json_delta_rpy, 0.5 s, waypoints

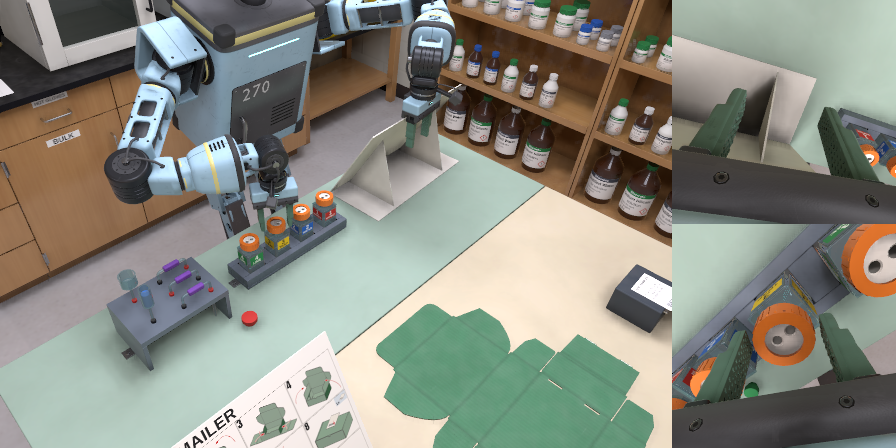R 380 -230 117, 0 0 -100, -47 -88 -1, 58. L 503 159 262, 0 0 -100, 12 -99 0, 62. Base. Camera 1244 -887 1044, -53 54 -65, 70 71 2

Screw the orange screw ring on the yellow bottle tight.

{"right": {"position": {"x": 0.8, "y": -0.7, "z": 0.4}, "rotation": {"roll": 0.0, "pitch": 0.0, "yaw": 64.6}}, "left": {"position": {"x": 0.6, "y": -0.5, "z": -0.2}, "rotation": {"roll": 0.1, "pitch": 0.0, "yaw": -0.2}}, "base": {"forward": 0.2, "left": 0.2, "turn_left": 0.0}}
